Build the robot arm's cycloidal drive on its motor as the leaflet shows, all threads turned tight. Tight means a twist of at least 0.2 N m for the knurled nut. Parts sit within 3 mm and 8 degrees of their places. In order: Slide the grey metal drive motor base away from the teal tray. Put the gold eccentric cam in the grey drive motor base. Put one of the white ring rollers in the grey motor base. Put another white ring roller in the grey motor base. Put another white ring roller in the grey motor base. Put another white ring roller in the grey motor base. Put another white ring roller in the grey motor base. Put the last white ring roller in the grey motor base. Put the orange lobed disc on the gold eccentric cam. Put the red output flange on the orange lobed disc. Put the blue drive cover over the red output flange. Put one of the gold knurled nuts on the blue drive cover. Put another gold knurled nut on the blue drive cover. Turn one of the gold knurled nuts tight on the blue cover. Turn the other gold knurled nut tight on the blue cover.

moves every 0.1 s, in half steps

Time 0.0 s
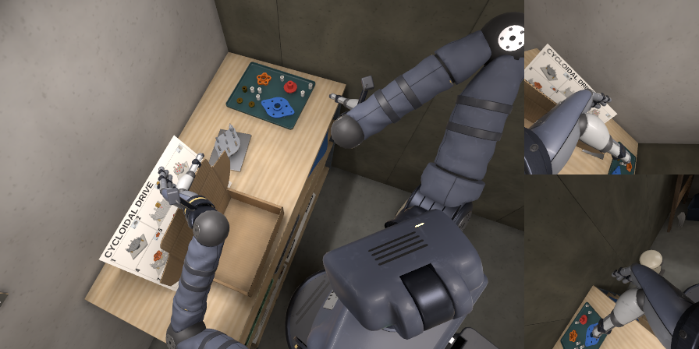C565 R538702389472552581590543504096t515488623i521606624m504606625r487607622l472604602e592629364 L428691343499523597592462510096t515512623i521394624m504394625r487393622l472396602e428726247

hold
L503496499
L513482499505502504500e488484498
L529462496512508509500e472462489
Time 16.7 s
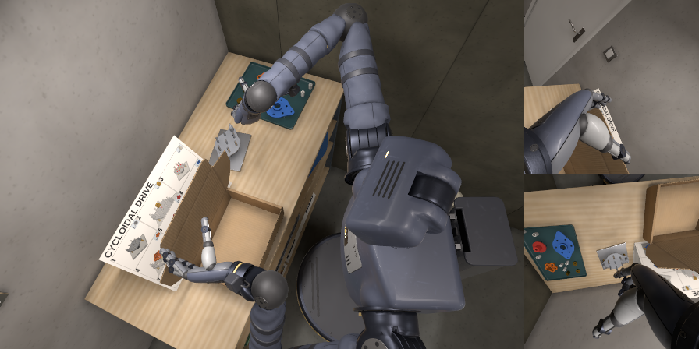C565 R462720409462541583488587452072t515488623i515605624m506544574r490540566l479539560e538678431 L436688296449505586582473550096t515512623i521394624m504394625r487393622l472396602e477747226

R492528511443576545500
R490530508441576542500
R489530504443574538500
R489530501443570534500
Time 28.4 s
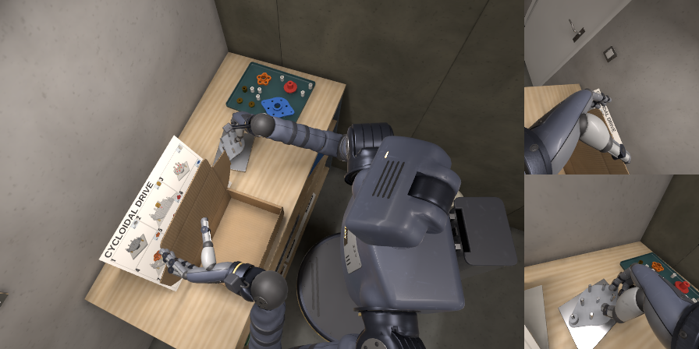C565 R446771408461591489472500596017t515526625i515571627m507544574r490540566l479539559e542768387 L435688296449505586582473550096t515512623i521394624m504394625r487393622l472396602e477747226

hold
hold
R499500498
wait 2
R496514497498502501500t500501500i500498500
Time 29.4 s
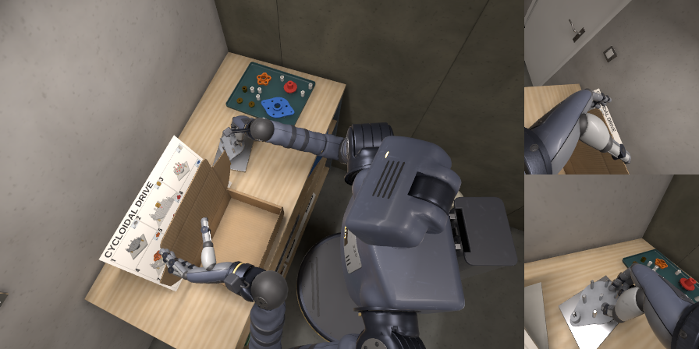C565 R445777408461591488472500596015t515527625i515569627m507544574r490540566l479539559e543769385 L435688296449505586582473550096t515512623i521394624m504394625r487393622l472396602e477747226

R505518502
R503512501
Re506498506
R500500500
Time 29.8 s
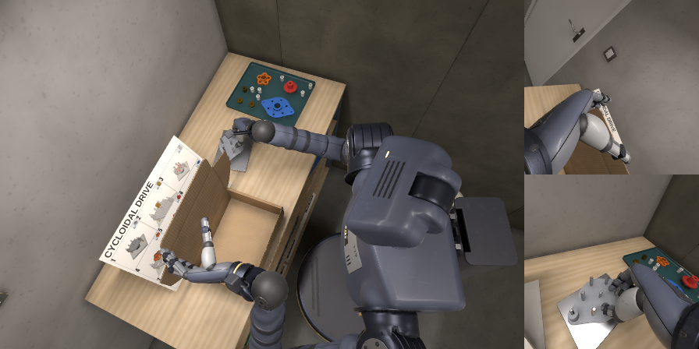C565 R445780408461591488472500596015t515527625i515569627m507544574r490540566l479539559e545769384 L435688296449505586582473550096t515512623i521394624m504394625r487393622l472396602e477747226

hold
hold
hold
R505498502
R513498502
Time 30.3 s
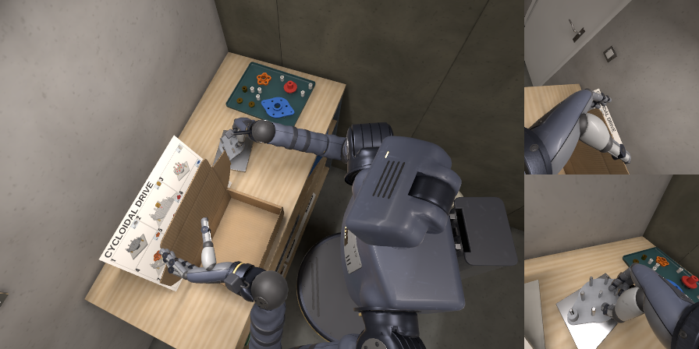C565 R445779408461591488472500596015t515527625i515569627m507544574r490540566l479539559e546769385 L435688296449505586582473550096t515512623i521394624m504394625r487393622l472396602e477747226

R521498504
R529500507
R539500508t497503499i499497499
R548500512i499493498 L505498502
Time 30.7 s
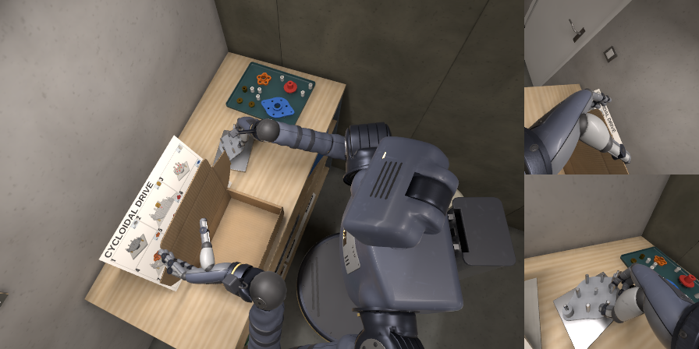C565 R449779409461591488472500596024t519522626i516576628m507544574r490540566l479539559e550769385 L434688296449506586582473550096t515512623i521394624m504394625r487393622l472396602e477747226

R553500514t494507498i499488497
R545500512t499503499i500496499
R536500507t501500500i500501500
R532502505i500502501
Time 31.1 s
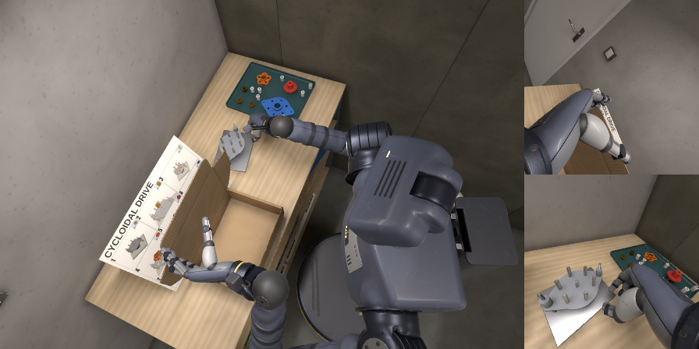C565 R460779411461591488472500596012t514529624i515566625m507544574r490540566l479539559e560767384 L436688297449505586582473550096t515512623i521394624m504394625r487393622l472396602e477747227

R533500507e538490499 L499500498
R532500508e535490501
R526500506
R518500504
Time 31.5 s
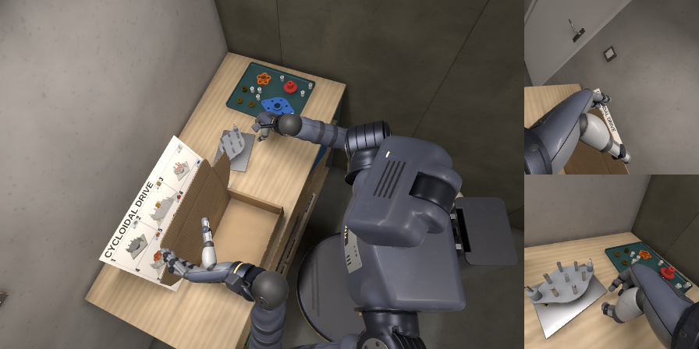C565 R467780413461591488472500596014t515528624i515568626m507544574r490540566l479539559e567766383 L436688296449505586582473550096t515512623i521394624m504394625r487393622l472396602e477747226

R504500500
R494500497
R492500498
hold
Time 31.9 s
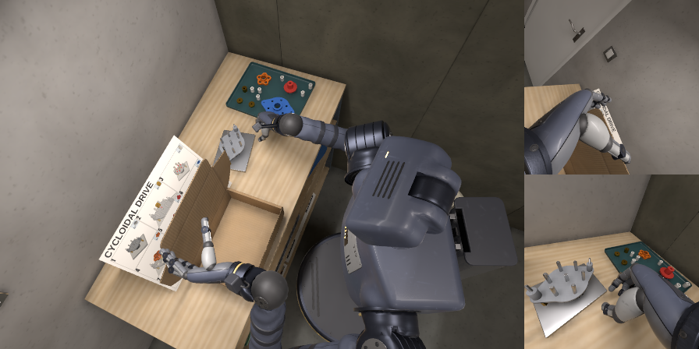C565 R466779412461591488472500596014t515528624i515568626m507544574r490540566l479539559e567766383 L435688296449505586582473550096t515512623i521394624m504394625r487393622l472396602e477747226

hold
hold
hold
R496470500t500504500i501494500
R491444500500498500500
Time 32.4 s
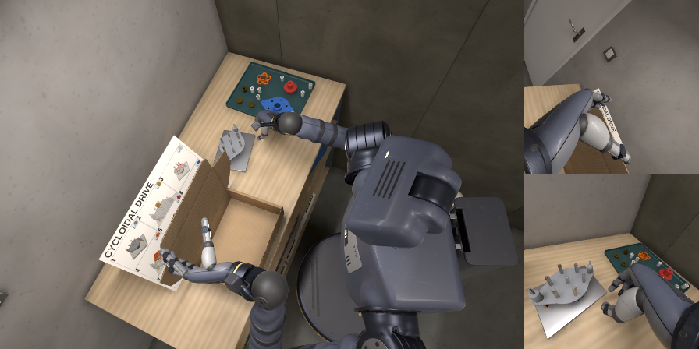C565 R466775413461591488472500596011t515529624i516565626m507544574r490540566l479539559e566766384 L436688296449505586582473550096t515512623i521394624m504394625r487393622l472396602e477747226

R486450503503486498500t500504500i501493500
R482470505508474493500t500504500i500494500
R481482506511468491500i500494500
R480488504511466491500t499504500i500493500e496470550
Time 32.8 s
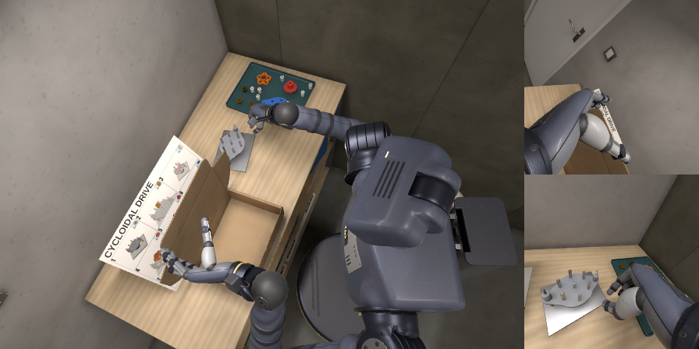C565 R462769414467594487454496589003t515534624i516558626m507544574r490540566l479539559e562762393 L435688296449505586582473550096t515512623i521394624m504394625r487393622l472396602e477747226

R479492503510466492500t500504500i501493499e495468549
R477494504510466492500t500504500i501494499
R475494505510466492500t500504500
R473494506510466492500t500504500
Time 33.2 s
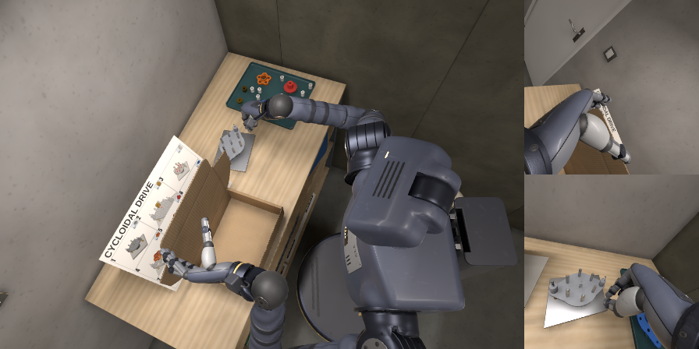C565 R457768414477596487433494574000t515538624i517552626m507544574r490540566l479539559e560755403 L435688296449505586582473550096t515512623i521394624m504394625r487393622l472396602e477747227

R475494505511466491500t500504500
R475494505511466491500t500505500i500499500
R475494505510466492500t501509497i502489496m500500499l500500499
R475496505509466491500t502522490i504476489m500500497r500500498l500500498
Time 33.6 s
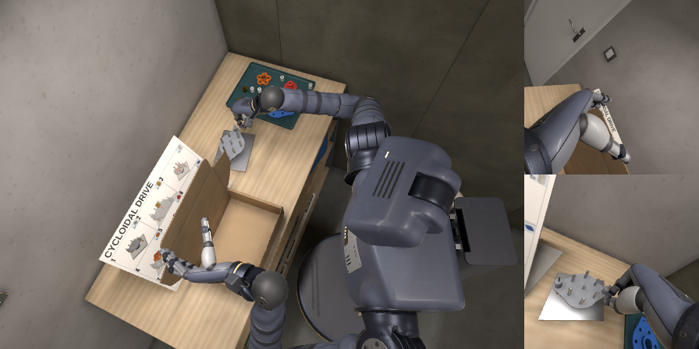C565 R453767415485598489418494556000t515540625i517551626m507544574r490540566l479539559e556748411 L435688296449505586582473550096t515512623i521394624m504394625r487393622l472396602e477747227

R475496505510466492500t501513495i502486495r500500497l501500497
R477496504510466492500t500503499i499500500m500500497r500500497
R479498503510466492500t501503499m500500498r500501498l500501498
R479500503510466492500t501503499m500500499l499500500
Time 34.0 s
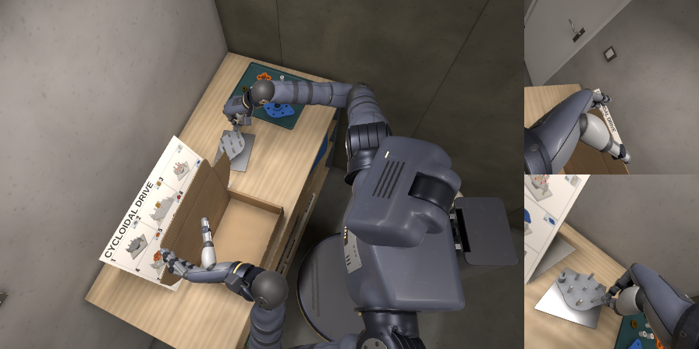C565 R447767417495600495405497530000t514540624i517551626m507544570r490540563l479540556e551741418 L435688296449505586582473550096t515512623i521394624m504394625r487393622l472396602e477747227

R483500502510468492500t501506498i501497499
R486502503510474492500m500500499r500501499l500500499
R488514502505484497500
R488522500t501505499
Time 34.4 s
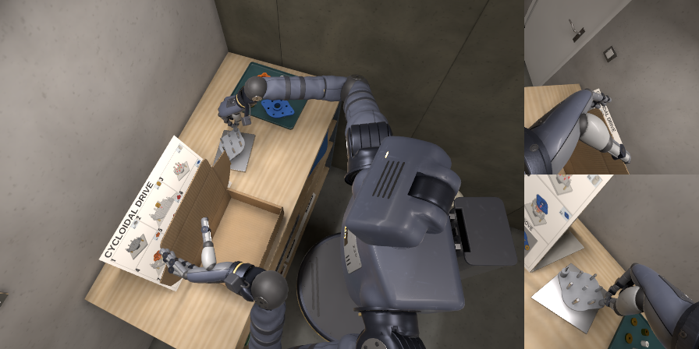C565 R445768417500600500401500514000t514540624i517552626m507544569r490541562l478540556e547736421 L435688296449505586582473550096t515512623i521394624m504394625r487393622l472396602e477747227

R493518499500498500500m500500499r500500499
Rt501504499
R500500500
hold
hold
R500500500
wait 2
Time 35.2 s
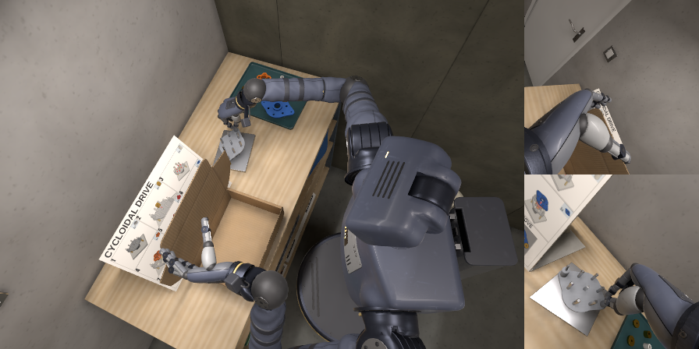C565 R444770417500600500401500513000t514541624i517552626m507544569r490541561l478540555e546736421 L435688296449505586582473550096t515512623i521394624m504394625r487393622l472396602e477747227

R500512500
R498524501t501503498i501497499
R500528500
R500524500
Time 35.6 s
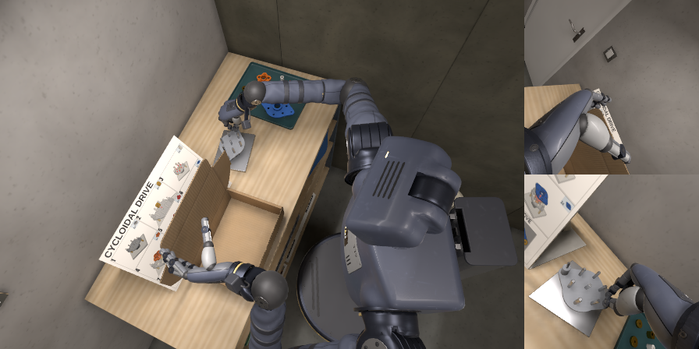C565 R443774418500600500401500513000t515540624i518552626m507544568r490541561l478540555e547738420 L435688296449505586582473550096t515512623i521394624m504394625r487393622l472396602e477747227

R500522500
R500520500
R500512500
hold
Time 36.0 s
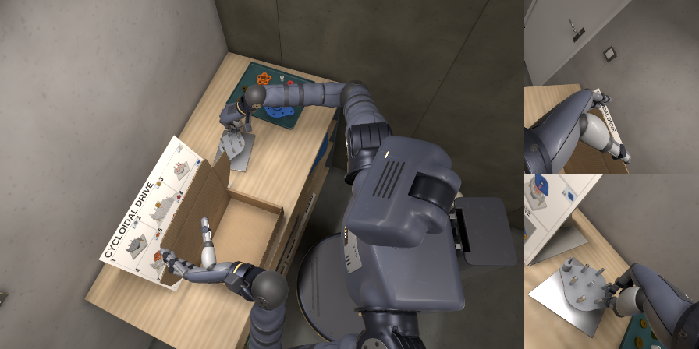C565 R443778418500600500401500513000t515540623i518551626m507544568r490541561l478540555e547740419 L435688296449505586582473550096t515512623i521394624m504394625r487393622l472396602e477747227

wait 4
R502500499
hold
hold
R500498500
hold
R499500503
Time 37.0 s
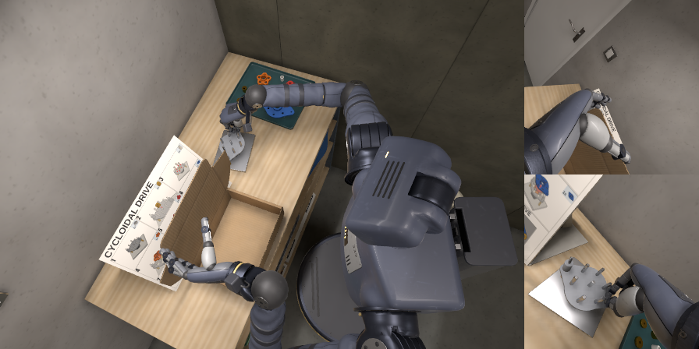C565 R444778418500600500401500513000t515540623i518551626m507544568r490541561l478540555e547740419 L435688296449505586582473550096t515512623i521394624m504394625r487393622l472396602e477747227

R499500507
R501500511
R500498512500498500500
R499500514500496500500t499510497i501491497
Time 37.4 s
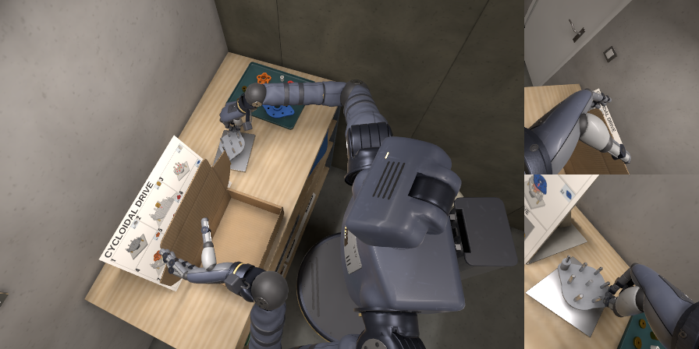C565 R443778419500600499401500512000t517539624i518551626m507544568r490541561l478540555e547739419 L435688296449505586582473550096t515512623i521394624m504394625r487393622l472396602e477747226

R498500517502492499500t501525489i504476488
R498500522502490499500t503537480i507465478m500500498r500501498l500501498
R498500529502490499500t502538479i507464477m500500497r500500497
R498500533503490501500t502538479l501501498 L499500507
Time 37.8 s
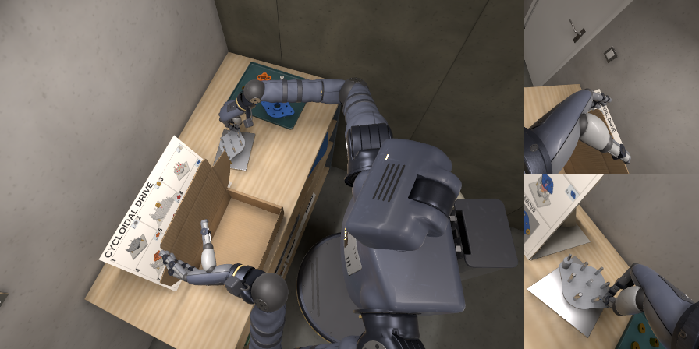C565 R443778420500600499400500506000t519541624i517549625m507544567r490542559l478541554e546737420 L435688295449505586582473550096t515512623i521394624m504394625r487393622l472396602e477747226

R500500532501490502500m500500497r499501497l500501498
R500500530500492500500
R499500530503494501500t501537479i508464477m500501498l500501498
R498500526503496501500i509461474m500501498r500501499
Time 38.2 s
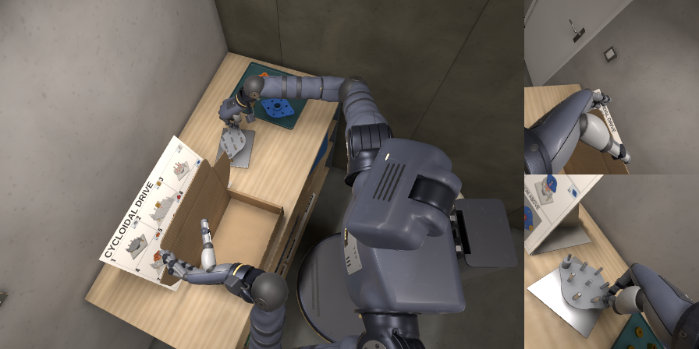C565 R443778423500600499400500499000t521543624i517551625m507545564r490542556l478542551e546736421 L435688295449505586582473550096t515512623i521394624m504394625r487393622l472396602e477747227

hold
hold
hold
hold
R500500516502498499500 L502500503
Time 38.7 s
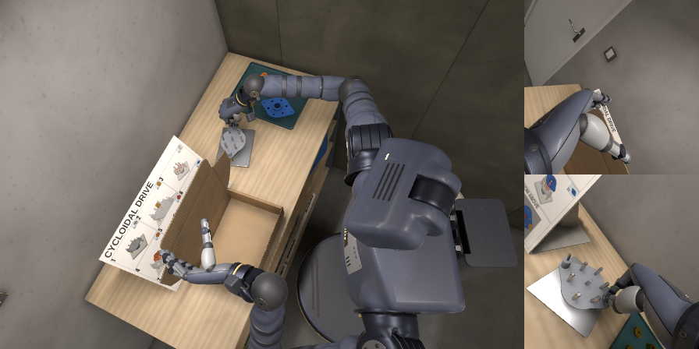C565 R443778423500600499400500498000t521544624i517551625m507545563r490543556l478542551e546736421 L435688296449505586582473550096t515512623i521394624m504394625r487393622l472396602e477747227

R499500519502494499500
R501500522503490501500
R502500524503488501500
R500500525502484499500
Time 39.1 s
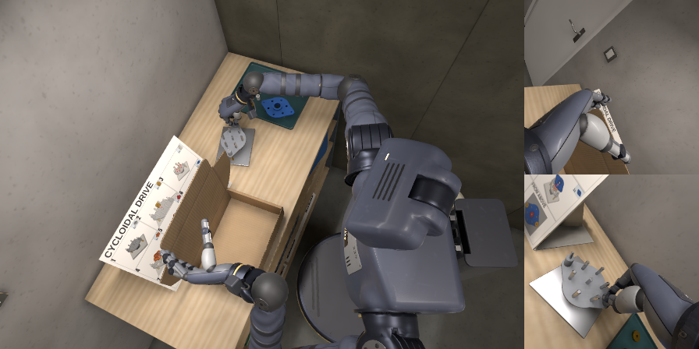C565 R443778425500600499401500489000t522545623i517551625m507545563r490543556l478542551e545735422 L435688296449505586582473550096t515512623i521394624m504394625r487393622l472396602e477747227

R501500527502484499500
R502500529503484501500
R502500529503484501500
R502500533501486502500 L501498506
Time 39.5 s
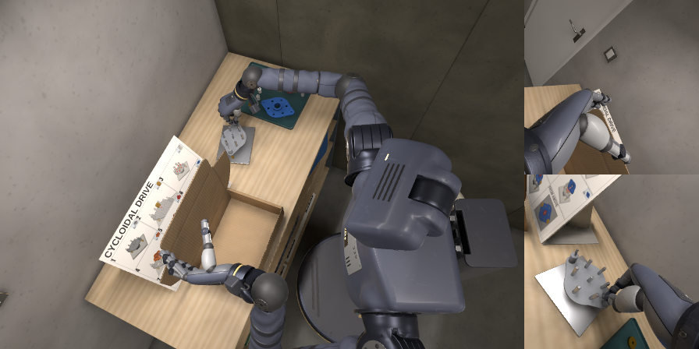C565 R443778427500600499403500477000t524547623i517551625m507545563r490543556l478542551e544734423 L435688295449505586582473550096t515512623i521394624m504394625r487393622l472396602e477747226

R502502537500488500500
R502502540502490499500t496531481
R504504537504490498500t494523485
R509506529502492499500t492519487i508464475 L504498507
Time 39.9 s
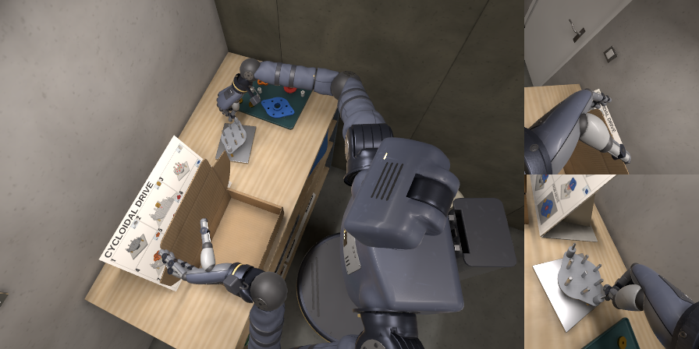C565 R441777432499600500404499471000t529559617i518545623m507545562r490543556l478542551e541733423 L435688296449505586582473550096t515512623i521394624m504394625r487393622l472396602e477747227

R510508518499492498500t492518488i507470480
R504508500 L503500501
R502504487 L500500496
R505504484
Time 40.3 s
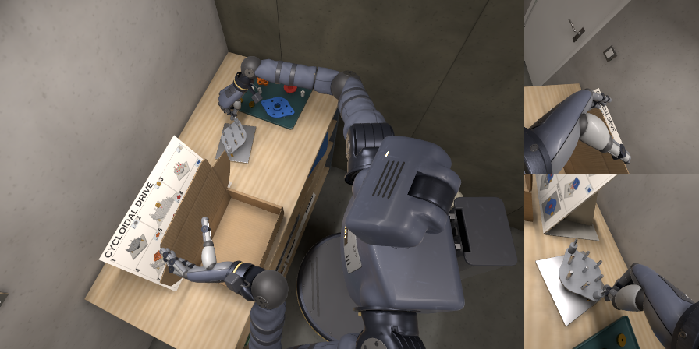C565 R443778434500600500405500468000t529558618i518543622m507545562r490543556l478542551e541733423 L435688296450505586582473550096t515512623i521394624m504394625r487393622l472396602e477747227

R505504484
R505504484
Rt492516491i506474483m500500499r500501499l500500499
Rt491509496i503481488m500501497r500501498l500501498
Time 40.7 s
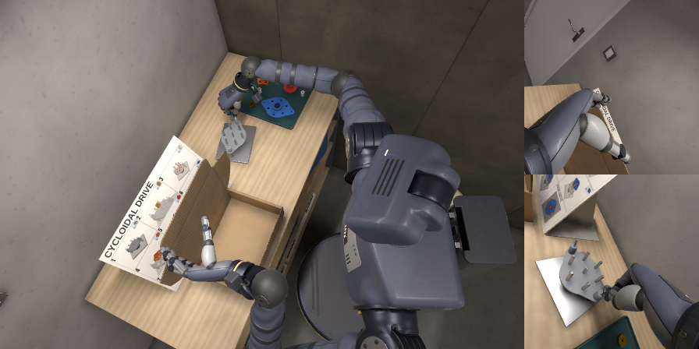C565 R443778434499600500405499468000t528557618i518544623m507545562r490543556l478542550e541732423 L435688297450506586582473550096t515512623i521394624m504394625r487393622l472396602e477747227

Rt490502501i501489493r500501498
R506506485t489495505i499497497r500501498l500501498
Rt489489506i498504499l500500499
Rt489493504i498498497m500499504r500499502l501499503
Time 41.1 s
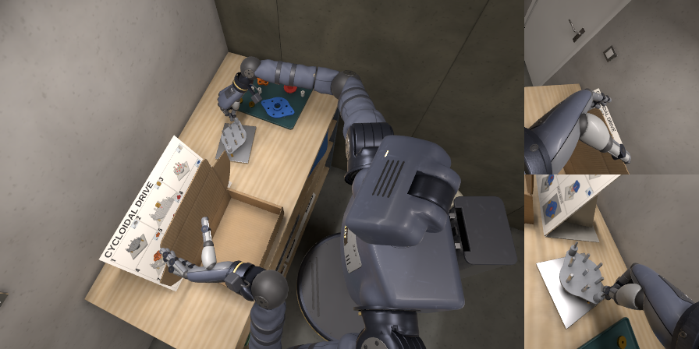C565 R442777433499600499405499468000t528558620i518547622m507546560r490544554l478543548e541732423 L436688296449505586582473550096t515512623i521394624m504394625r487393622l472396602e477747227

R503504494t490487505i498502499
R502498499t493486505i497499499m500500502r500499502l501499502
R504492507t493481506i496505501m500500502r500499502l500499501 L501500502
R503484510t492478505i494515502m500499507r500498506l501497503
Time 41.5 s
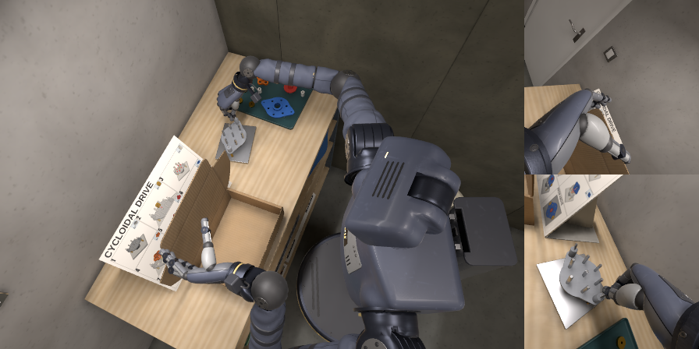C565 R442776433500600499405500468000t528556621i517548622m507545564r490542557l478541551e540732424 L435688296449505586582473550096t515512623i521394624m504394625r487393622l472396602e477747226

R504474511t492468506i494521502m500498509r500499506l501498507e500480509 L501498502
R504466511i493520502m500499505r500499505l500499505
R503466510t494479502m500500502l500500503
R501472506t496493499m499500502r500500502l500500502
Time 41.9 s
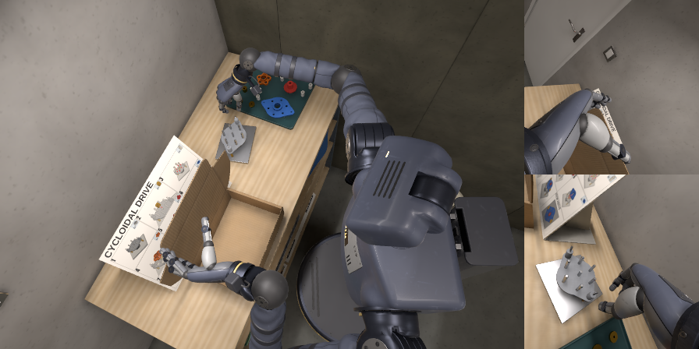C565 R443769435500600500405500468017t520526626i514570624m507544571r490541563l478540557e541728425 L436688296449505586582473550096t515512623i521394624m504394625r487393622l472396602e477747227

R497484504m499499503r500500502l501499502 L499500498
Rt497500499m500500503l500500502
Rm500500502r500500502
Rr500499501l500500501 L502500499
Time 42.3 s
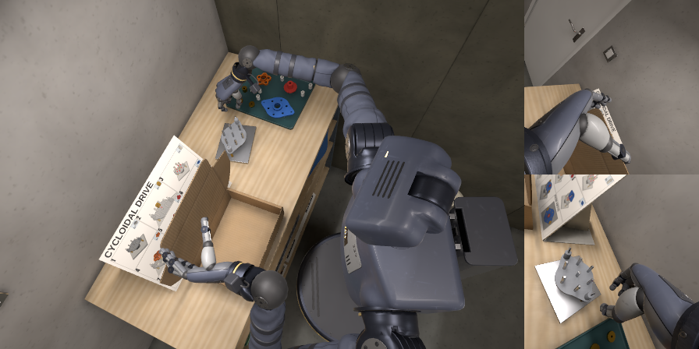C565 R443768436500600500405500468017t517525625i514571624m506543574r490541565l478539559e540727426 L435688296449505586582473550096t515512623i521394624m504394625r487393622l472396602e477747227

Rt499500500r500499501
R502496508500508500500
R503496519500518500500
R504500520501528502500
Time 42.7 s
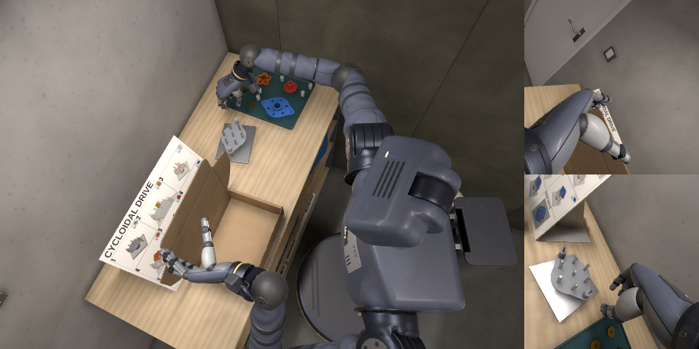C565 R443767438500600500403500476017t516525625i514571624m506543574r490540566l479539560e541727426 L435688296449505586582473550096t515512623i521394624m504394625r487393622l472396602e477747227

R503504519501534502500t499501499
R504506520500536500500
R504508523500538500500
R505510525503538501500
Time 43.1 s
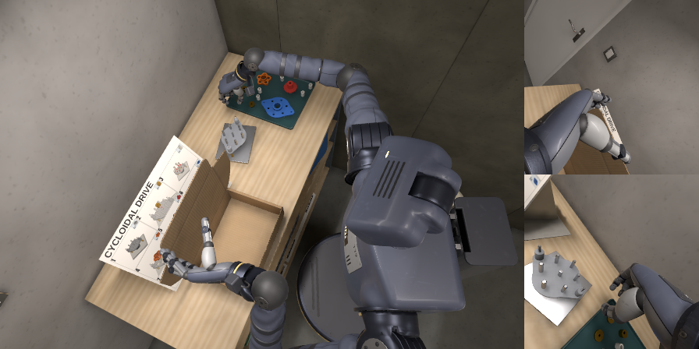C565 R444769443499600500400499504016t515526624i514571624m506543574r490540566l479539560e545727426 L436688296449505586582473550096t515512623i521394624m504394625r487393622l472396602e477747226

R505512525503536501500
R505512525501538502500
R505512525500538500500
R505510525502538499500
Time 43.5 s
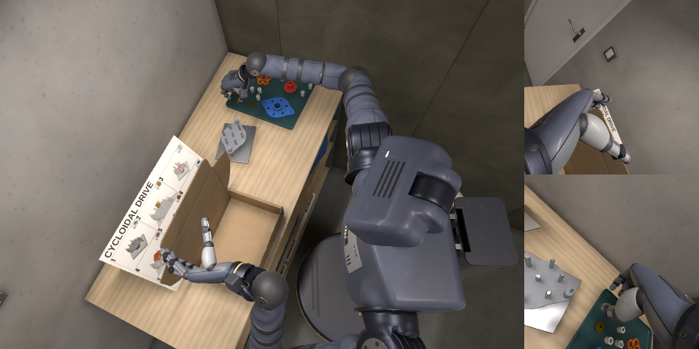C565 R445771448499600501404499528016t515526624i514571624m506543574r490540566l479539560e546729425 L436688296449505586582473550096t515512623i521394624m504394625r487393622l472396602e477747226

R505510525502538499500
R505512525501536502500
R505510525501536502500
R505510525502538499500
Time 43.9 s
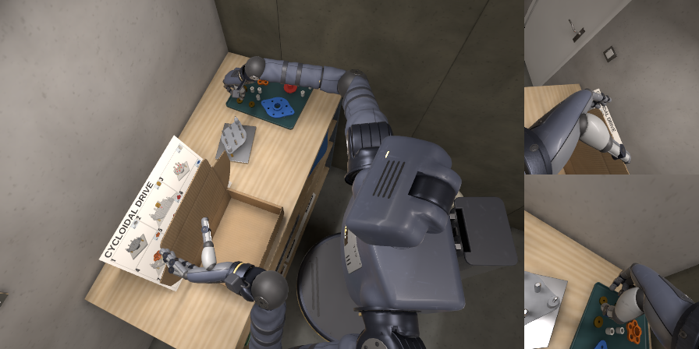C565 R446774454499600502417498556016t515526624i514571624m506543574r490540566l479539560e546732423 L436688296449505586582473550096t515512623i521394624m504394625r487393622l472396602e477747227

R503510526502538499500
R503512526501538502500
R505512525501538502500
R505510525503536501500
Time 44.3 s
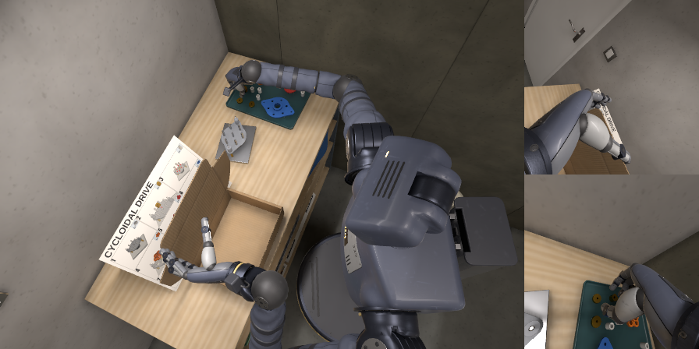C565 R447776460499600502437497577016t515526624i514571624m506543574r490540566l479539560e542735422 L436688296449505586582473550096t515512623i521394624m504394625r487393622l472396602e477747227

R505510525502536499500
R505510525500538500500
R505510525501538502500
R505512525503538501500
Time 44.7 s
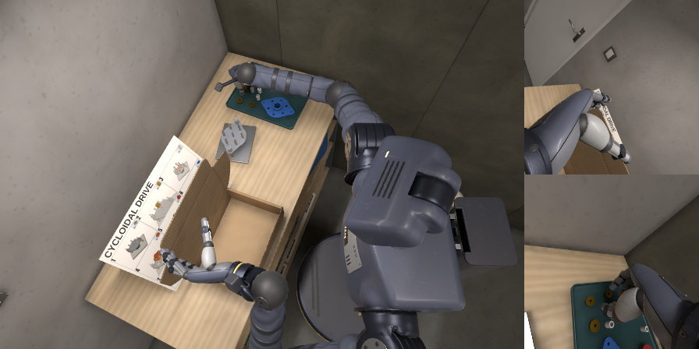C565 R448779466499600503461497592016t515526624i514571624m506543574r490540566l479539560e537738420 L435688296449505586582473550096t515512623i521394624m504394625r487393622l472396602e477747227

R505510525502538499500
R505512525500536500500
R503510526500536500500
R504510523502538499500
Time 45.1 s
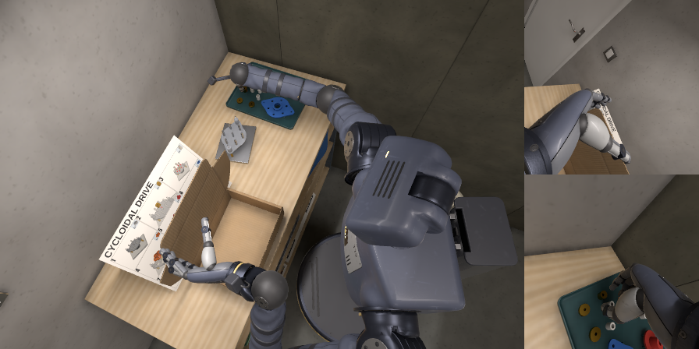C565 R449781471500600503488497599016t515526624i514571624m506543574r490540566l479539560e529740417 L436688296449505586582473550096t515512623i521394624m504394625r487393622l472396602e477747227

R503510521503538501500
R502510517501536502500
R503510514500532500500
R503518514502520499500
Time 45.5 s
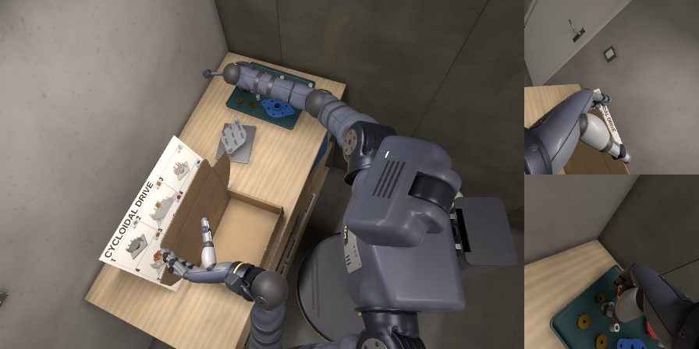C565 R449784475500600504513496599016t515526624i514571624m506543574r490540566l479539560e520741414 L435688296449505586582473550096t515512623i521394624m504394625r487393622l472396602e477747227

R502526512
R502518508
R502506503
hold
R500500500
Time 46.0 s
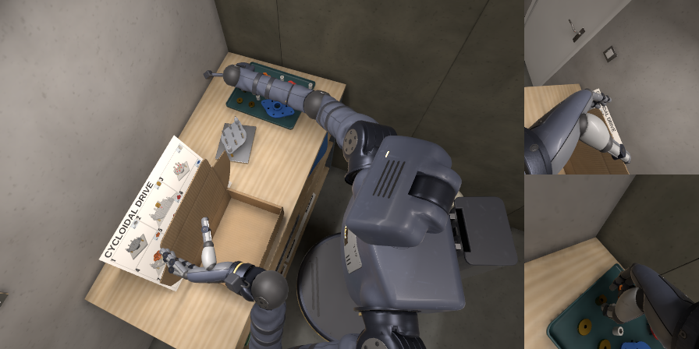C565 R450787476501600505514495599016t515526624i514571624m506543574r490540566l479539560e519741413 L436688296449505586582473550096t515512623i521394624m504394625r487393622l472396602e477747227

hold
hold
L500500500
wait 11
R502518499498502501500
R502534499
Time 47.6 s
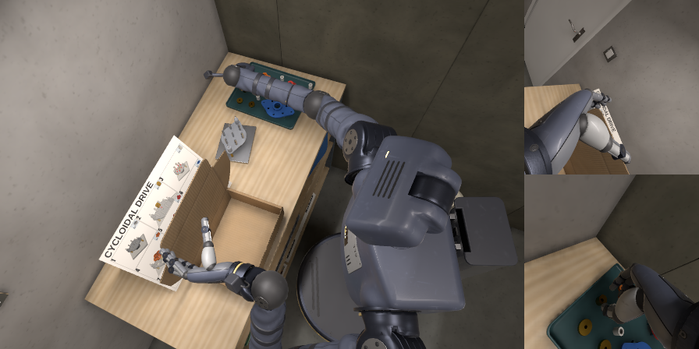C565 R450788476501600504514496599016t515526624i514571624m506543574r490540566l479539560e519742413 L436688296449505586582473550096t515512623i521394624m504394625r487393622l472396602e477747226

R500538500
R500528500
R500516500
hold
